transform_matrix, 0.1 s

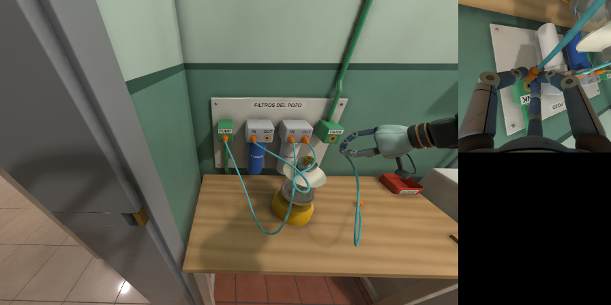R 550 -160 243, 61 47 -64, -7 84 54, 10, tips 0 -20 146, 7 8 145, -7 6 146. Base. Camera 111 214 523, 82 3 -57, 4 -100 0
matrix: -0.791 -0.071 0.608 0.550 0.285 0.836 0.469 -0.160 -0.541 0.544 -0.641 0.243; gripper: 0.010; thumb: 0.000 -0.020 0.146; index: 0.007 0.008 0.145; middle: -0.007 0.006 0.146
base: 0.000 0.000 0.000

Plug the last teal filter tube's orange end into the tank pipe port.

matrix: -0.777 -0.088 0.623 0.535 0.411 0.679 0.608 -0.187 -0.476 0.729 -0.492 0.229; gripper: 0.000; thumb: 0.000 -0.008 0.139; index: 0.004 0.004 0.143; middle: -0.005 -0.004 0.142
